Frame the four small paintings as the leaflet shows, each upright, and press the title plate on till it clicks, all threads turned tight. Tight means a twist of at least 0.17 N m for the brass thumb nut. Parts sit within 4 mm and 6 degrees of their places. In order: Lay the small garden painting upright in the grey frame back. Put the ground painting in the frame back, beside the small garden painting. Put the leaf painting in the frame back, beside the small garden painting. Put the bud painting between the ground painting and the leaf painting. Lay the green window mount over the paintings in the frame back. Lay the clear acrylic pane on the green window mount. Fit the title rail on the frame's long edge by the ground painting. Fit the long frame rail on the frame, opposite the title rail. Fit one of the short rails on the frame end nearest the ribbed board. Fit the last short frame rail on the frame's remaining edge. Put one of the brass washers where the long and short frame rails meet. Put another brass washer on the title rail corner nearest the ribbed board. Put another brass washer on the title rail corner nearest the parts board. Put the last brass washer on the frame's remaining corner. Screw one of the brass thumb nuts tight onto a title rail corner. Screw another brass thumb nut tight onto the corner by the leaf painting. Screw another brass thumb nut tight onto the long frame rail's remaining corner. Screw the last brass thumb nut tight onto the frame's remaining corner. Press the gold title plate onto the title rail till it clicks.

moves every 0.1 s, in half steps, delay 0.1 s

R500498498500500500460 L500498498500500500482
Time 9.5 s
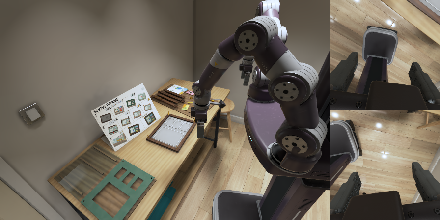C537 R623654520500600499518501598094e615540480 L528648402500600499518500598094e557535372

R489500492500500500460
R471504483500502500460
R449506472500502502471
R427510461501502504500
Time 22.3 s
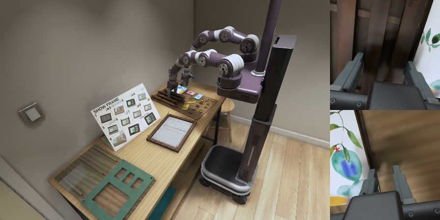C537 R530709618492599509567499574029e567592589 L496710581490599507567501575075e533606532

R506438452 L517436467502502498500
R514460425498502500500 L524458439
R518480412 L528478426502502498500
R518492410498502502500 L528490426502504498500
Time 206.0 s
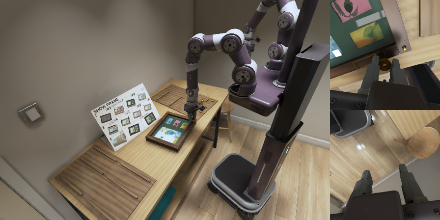C537 R637638568500600500452500588050e652526527 L527695477500600500589500545022e534568473

L441496412500484500500
L441496412500482502500
Re500500500 L441496412500482502500e491508422
L443496410500484500500
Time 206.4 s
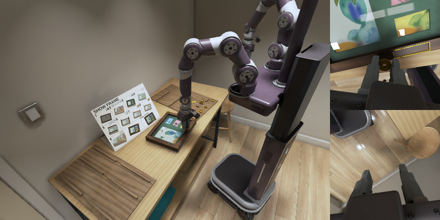C537 R636638568500600500452500588050e652526528 L514695456500600500581500558022e526569457

L447496411498484500500
L450498415498484500500
L455500424498486500500
L463502437498488500500
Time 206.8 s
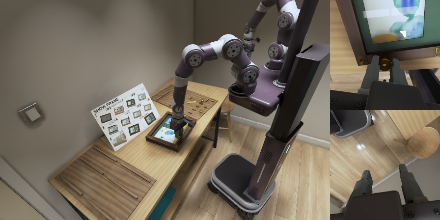C537 R637638567500600500452500588050e652526528 L503695439500600501575499566022e524571441

L472504456498492502500
L483510472498496502500
L493510485
L499504496498498500500
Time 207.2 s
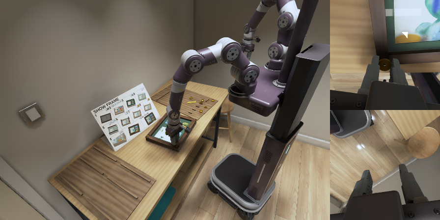C537 R636638567500600500452500588050e652526528 L497697429500600500570500571022e522574434

L500498500
hold
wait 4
L504498501
hold
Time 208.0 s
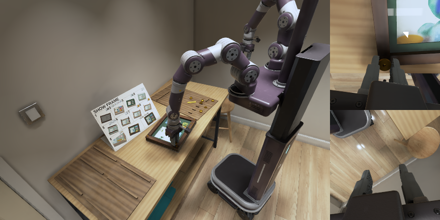C537 R636638567500600500452500588050e652526528 L496698429500600499570500571022e522575434

hold
hold
L504500499
L506502497
L507504495
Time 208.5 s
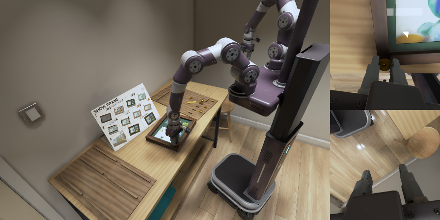C537 R636638567500600500452500588050e652526528 L497698429500600499570500571022e522575434

L509506494
L507506495
L508506497
L506508497
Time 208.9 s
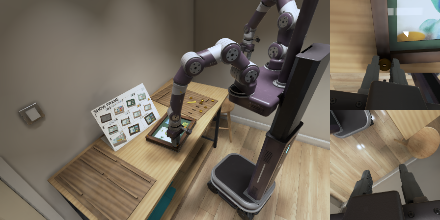C537 R637638567500600500452500588050e652526528 L498700427500600499570500571022e522576433

L504510497
L504510499
L502508500
L502508500
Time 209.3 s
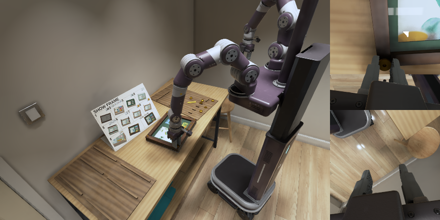C537 R636638567500600500452500588050e652526528 L498702427500600499570500571022e521578433

L502510502
L502510502
L502506500
L502498500
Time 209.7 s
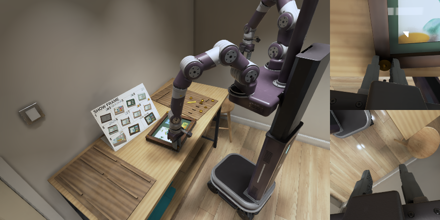C537 R637638567500600500452500588050e652526528 L498704427500600500570500571022e521580433

hold
hold
hold
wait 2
L502498500500500500514
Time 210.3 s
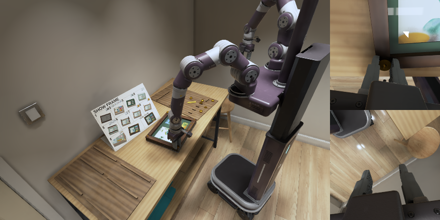C537 R637638567500600500452500588050e652526528 L499704427500600499570500571022e521580433

hold
hold
hold
L502494500
L502478500
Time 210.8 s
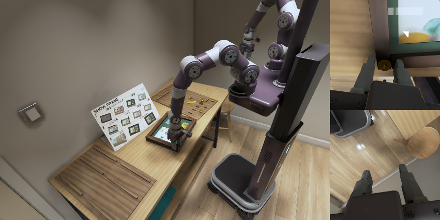C537 R636638567500600500452500588050e652526528 L498704427500600499570500571036e521580433

L505460505
L517450530502504500500
L528452558502506500500
L537472579500510500500
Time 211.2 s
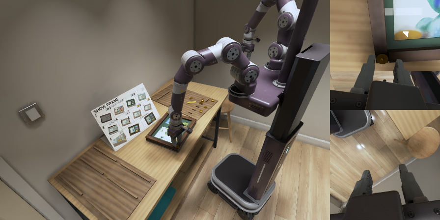C537 R636638567500600500452500588050e652526528 L499698428500600500570500571036e523573435

L544492592500512500500
L545498600502512500500
L547500600502512500500
L547500598502512500500
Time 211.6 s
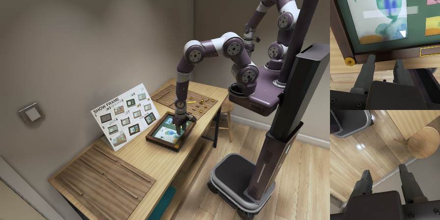C537 R637638567500600500452500588050e652526528 L508693449499600500576501565036e526568449

L547498600502512500500
L547498600500510498500
L547500600500510498500
L547500600502512500500
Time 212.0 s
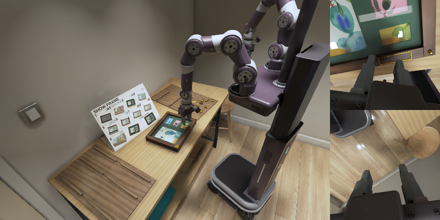C537 R637638567500600500452500588050e652526528 L518693470500600499581500558036e530567467

L547500600502512500500
Re500498500 L547500598502512500500e550506571
L547498600502512500500
L549498599502512500500
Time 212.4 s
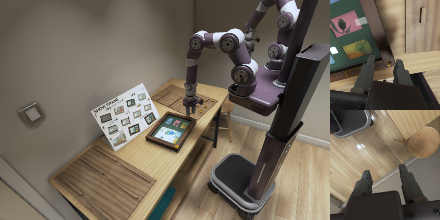C537 R637638568500600500452500588050e652526528 L527694492500600499586501551036e540567484

L547498600502512500500
L547498598502512498500
L548500597502512498500
L548500597502512500500
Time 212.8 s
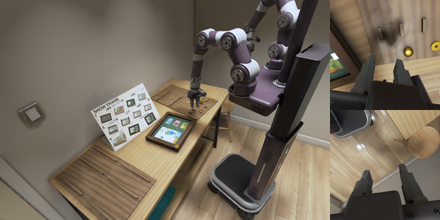C537 R637638568500600500452500588050e652526528 L537693514499600499590501543036e551569497

L547498598502512500500
L544498596504510497500
L541502589504510497500
L534516569502508500500
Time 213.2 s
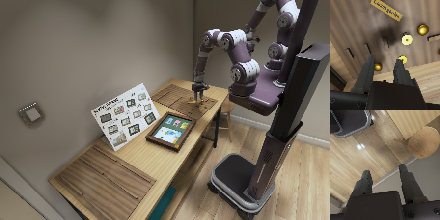C537 R637638568500600500452500588050e652526528 L546693532499600499593501536036e561573507

L525528551502506500500
L513530528
L504526510502502500500
L500514500
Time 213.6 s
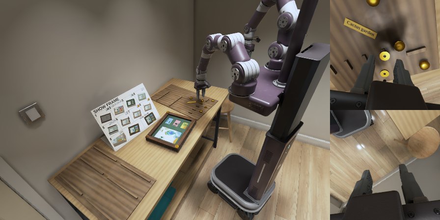C537 R637638568500600500452500588050e652526528 L552698546500600499595501531036e565581513

L502504498
hold
hold
hold
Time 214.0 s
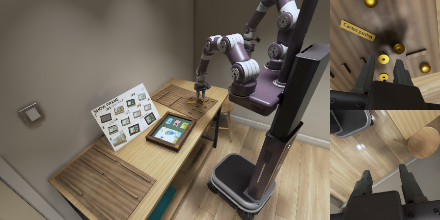C537 R637638568500600500452500588050e652526528 L553701547500600500595500531036e565583514

hold
hold
L497498496
hold
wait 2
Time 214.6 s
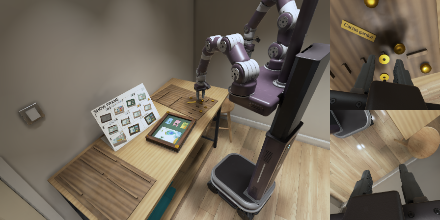C537 R637638568500600500452500588050e652526528 L552701547500600500595500531036e565583513

L504512487
L507526481
L506532485
L503532491
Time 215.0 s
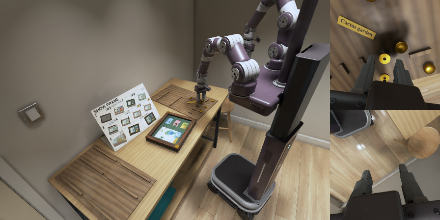C537 R637638568500600500452500588050e652526528 L553704545500600500595500531036e565584513

L501528494
L499522496
L500510498
hold
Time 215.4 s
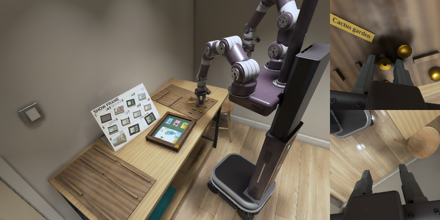C537 R637638568500600500452500588050e652526528 L553711544500600499595500531036e564590514

hold
hold
L500498498500500500481
hold
hold
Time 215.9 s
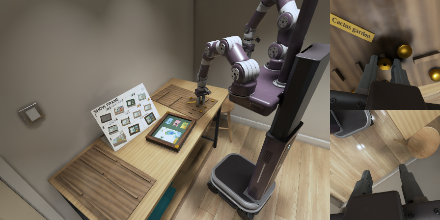C537 R637638568500600500452500588050e652526528 L553710544500600500595500531022e564590514

hold
L502490498
L502472498502500500494
L499450494
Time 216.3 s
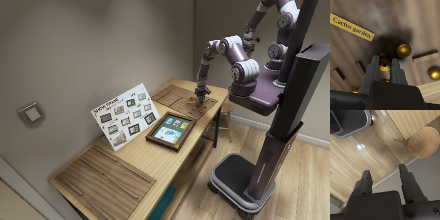C537 R637638568500600500452500588050e652526528 L553709544500600500595500531022e564589514

L496432487500496500500
L486438466498488500500
L473462436498476498500
L464482417498468498500
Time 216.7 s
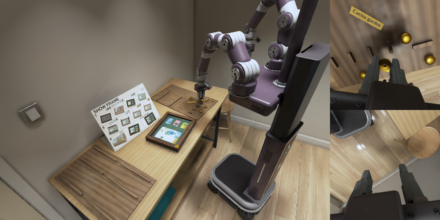C537 R637638568500600500452500588050e652526528 L552697541499600501594500535022e564577510

L461494411498466500500
L461500411500466500500
L463500411500466500500
L463498409498466500500
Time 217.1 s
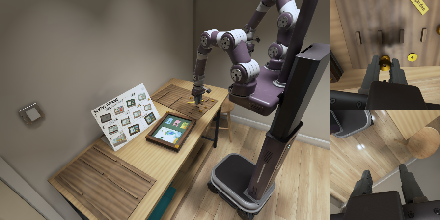C537 R637638568500600500452500588050e652526528 L543695520500600501580499560022e556571502

L461500409498466500500
L463500411498468500500
L466500416498468500500
L470502426498472500500
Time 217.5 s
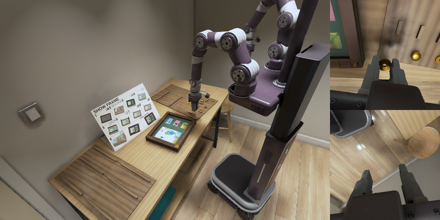C537 R637638568500600500452500588050e652526528 L535695501500600500563499578022e546569492

Re500498500 L474502439500478502500e480504455
Re500498500 L482506454500484500500e492510461
L489512471498490500500e492514479
Re500500498 L496512487498494500500e496512490
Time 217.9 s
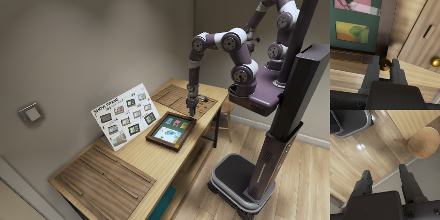C537 R637638567500600500452500588050e652525528 L530696489500600500551500586022e541570482

hold
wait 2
L502498498
hold
hold
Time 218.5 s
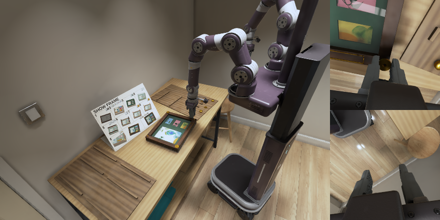C537 R637638568500600500452500588050e652526528 L530698488500600499549500587022e541571481

hold
L502500498
L505502495
L507504493
L509504492
Re500498500 L509506492e507506495
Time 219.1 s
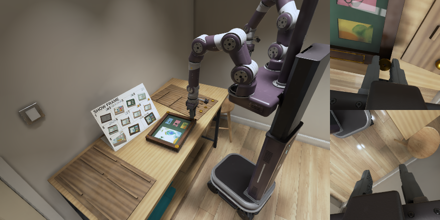C537 R637638568500600500452500588050e652526528 L530698488500600500549500587022e541572481

L509506494e507508495
Re500498500 L507506495e505508495
L505508495e502508498
Re500498500 L503508495e502510498
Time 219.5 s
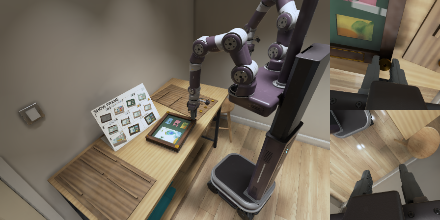C537 R637638568500600500452500588050e652525528 L532700487500600500549500587022e542574480

Re500498500 L502508498e504510497
Re500498500 L502510498e504510497
Re500498500 L502510500e502512498
Re500498500 L502508500e502510498
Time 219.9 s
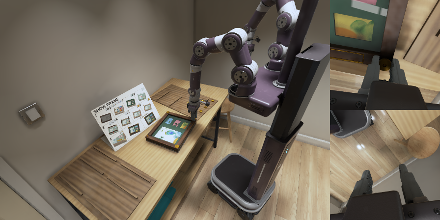C537 R637638568500600500452500588050e652525528 L532702486500600499549500587022e542576479

Re500498500 L500508500e502510498
Re500498500 L502510498e502510498
L502498498
hold
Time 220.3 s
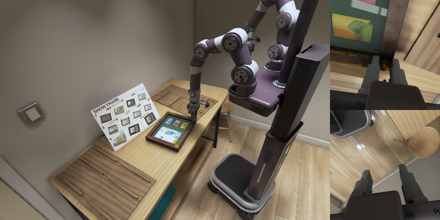C537 R637638568500600500452500588050e652525528 L532704486500600499549500587022e543578479

hold
hold
hold
hold
L500498500500500500514
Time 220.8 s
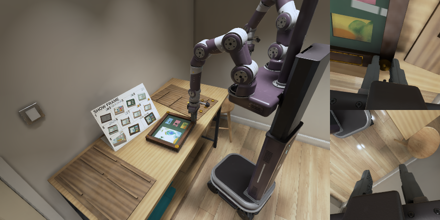C537 R637638568500600500452500588050e652525528 L532704486500600500549500587022e543578479

hold
L502500498
hold
L502498498
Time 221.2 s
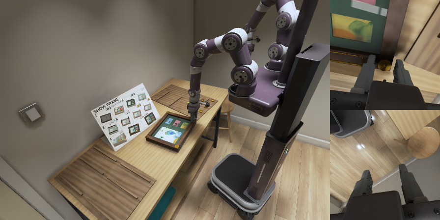C537 R637638568500600500452500588050e652525528 L532704486500600499549500587036e543578479

L502486498
L502468500
L510454514502506502500
L522448533502516500500
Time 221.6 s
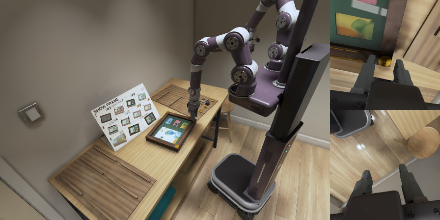C537 R636638568500600500452500588050e652525528 L532700487500600500550500587036e544575478

L533462551500524500500
L541484566500530500500
L545498574500534498500
L545500576500534498500
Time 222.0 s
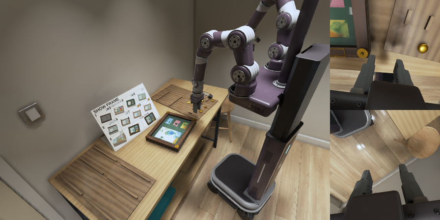C537 R637638567500600500452500588050e652525528 L538693497499600500563500578036e552568484

L545498576502534500500
L547498573502534500500
L547498573500534498500
L545500576502534498500
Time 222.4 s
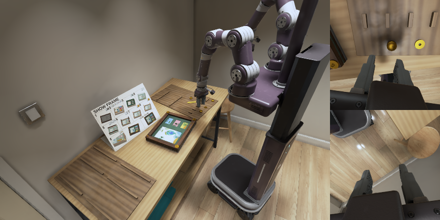C537 R637638568500600500452500588050e652525528 L548693513499600500581501559036e560570494

L543504574502534498500
L541510566502532500500
L532522549502524500500
L519538529502514498500
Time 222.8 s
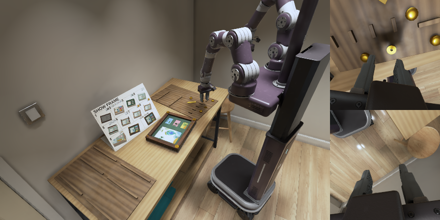C537 R637638568500600500452500588050e652525528 L557695529499600499593501537036e568573502

L508538513
L504530501502502500500
L502516500
hold
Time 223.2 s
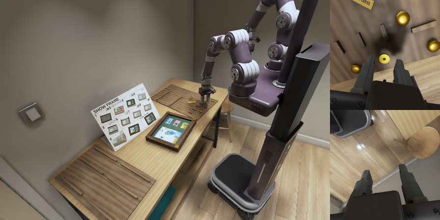C537 R637638568500600500452500588050e652525528 L559703534500600500595500531036e569581506

L500500498
hold
hold
L504512487
L507524481
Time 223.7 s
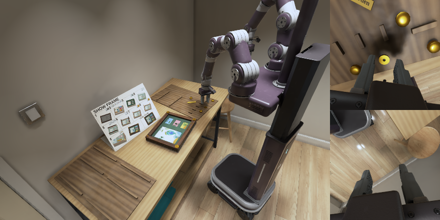C537 R637638568500600500452500588050e652525528 L559703534500600500595500531036e569582506

L507532483
L504534489
L501530496
L500520498
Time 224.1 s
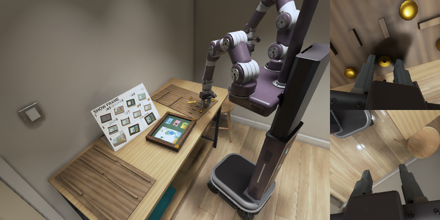C537 R637638568500600500452500588050e652525528 L561711530500600500595500531036e569587507

L500510498
hold
hold
L500500498500500500481
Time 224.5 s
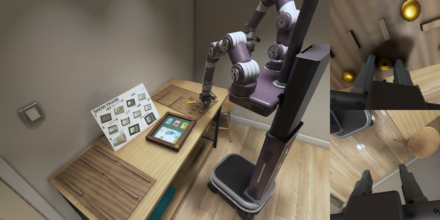C537 R637638568500600500452500588050e652525528 L561713531500600500595500531036e568590507

hold
hold
hold
L500490498502500500492
L500472498
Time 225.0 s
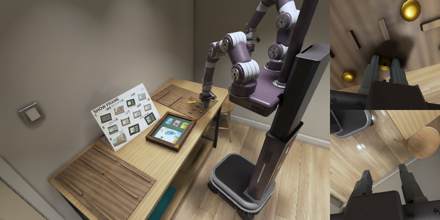C537 R637638568500600500452500588050e652525528 L561713531500600500595500531023e568590507

L498446498
L495424493
L476428480498500500500
L447452460
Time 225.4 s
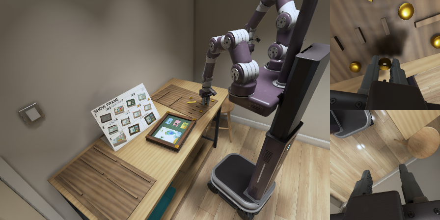C537 R637638568500600500452500588050e652525528 L560702530500600501595500531023e568579505

L424476446
L415492441
L413498439498502502500
L413500439
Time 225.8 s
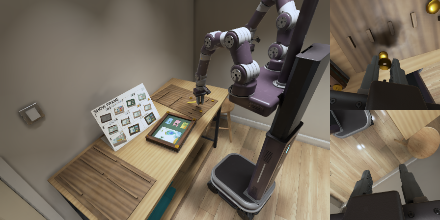C537 R637638568500600500452500588050e652525528 L545695520501600501595499531023e558573497

L415498439
L415498439
L413498439
L413500437
